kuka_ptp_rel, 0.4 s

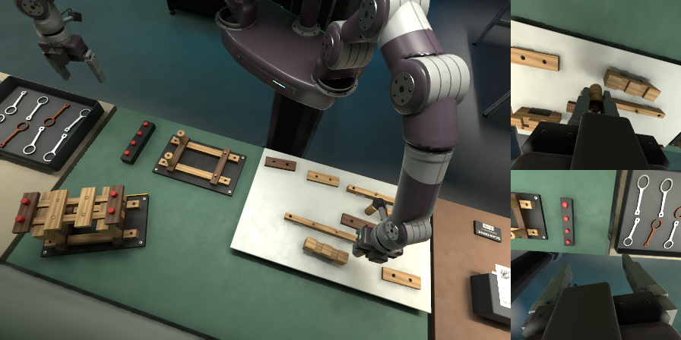R joints 25 53 -8 85 0 50 -64, 511 -394 225, 0 0 -100, 64 -77 0, 94. L joints 54 34 53 59 0 34 -26, 317 536 91, 0 0 -100, 47 -88 0, 25. Torso joints 878. Base. Camera 650 388 819, -38 -28 -88, -67 74 5

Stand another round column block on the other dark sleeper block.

R: PTP_REL {A1 -0.05, A2 -0.01, A3 0.00, A4 0.00, A5 -0.03, A6 0.01, A7 0.07}
L: PTP_REL {A1 -5.65, A2 -10.05, A3 6.06, A4 10.13, A5 0.38, A6 -5.81, A7 8.49}
L: GRIP(16.9)
